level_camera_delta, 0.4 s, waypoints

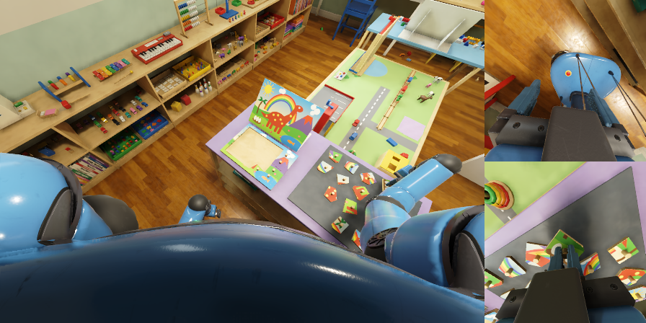R 707 734 253, 0 100 0, 46 0 -89, 12. L -172 853 144, -1 100 0, 99 1 -11, 94. Base. Camera 1581, 0 89 46, 100 0 0

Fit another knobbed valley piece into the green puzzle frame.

R497498503500500499488 L497501502500500499500 B511517499
